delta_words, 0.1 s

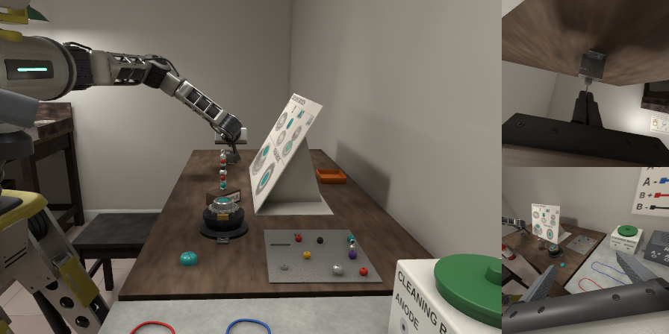R -199 33 287, 71 38 59, 67 -9 -74, 110. L -71 272 1301, -3 45 89, -100 0 -4, 1. Base. Camera 346, 0 27 96, 100 0 0

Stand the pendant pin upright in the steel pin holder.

R right 0 L down 3 tipaway 0 close 1 B500500500
